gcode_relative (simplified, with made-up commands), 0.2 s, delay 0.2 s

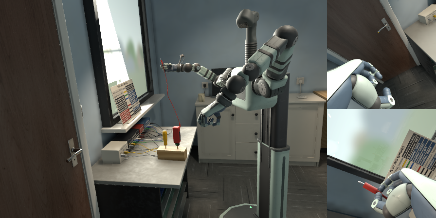R 464 -481 612, 81 47 34, 57 -76 -31, 0, tips 14 30 90, 16 45 92, 6 37 55, -8 35 49. L 474 379 408, -2 -17 -99, -99 16 0, 13, tips 14 -21 91, 14 -58 92, 6 -37 62, -8 -34 56. Base. Camera 834 1247 739, -19 -95 -25, -97 22 -8

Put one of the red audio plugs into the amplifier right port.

T1 G91 G1 X5.2 Y2.1 Z-1.0 A0.0 B0.2 C0.0 S0.0
T2 G91 G1 X4.4 Y1.8 Z-2.4 A-0.1 B0.1 C0.0 S14.1
M100 (base) 0.8 0.8 0.0
